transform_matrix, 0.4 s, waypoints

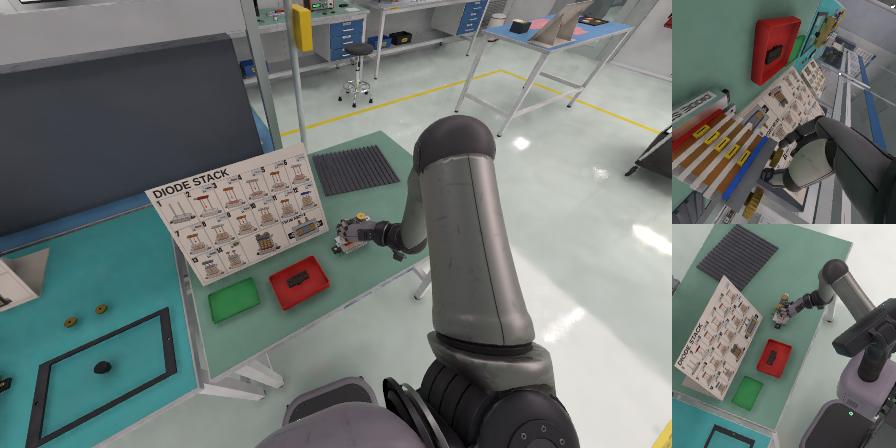R 519 -188 123, 90 4 -43, -3 100 2, 21, tips 12 16 105, 13 63 105, 5 37 62, -9 34 55. Base. Head -18 52. Camera 122 -25 674, 58 -19 -79, -31 -95 0
matrix: -0.426 -0.035 0.904 0.519 0.005 0.999 0.041 -0.188 -0.905 0.022 -0.426 0.123; gripper: 0.021; thumb: 0.012 0.016 0.105; index: 0.013 0.063 0.105; middle: 0.005 0.037 0.062; ring: -0.009 0.034 0.055
base: 0.000 0.000 0.000
head: -0.315 0.908

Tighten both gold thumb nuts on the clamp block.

matrix: -0.426 -0.035 0.904 0.519 0.005 0.999 0.041 -0.188 -0.904 0.022 -0.426 0.123; gripper: 0.013; thumb: 0.012 0.022 0.105; index: 0.013 0.056 0.105; ring: -0.008 0.034 0.055
head: -0.314 0.905
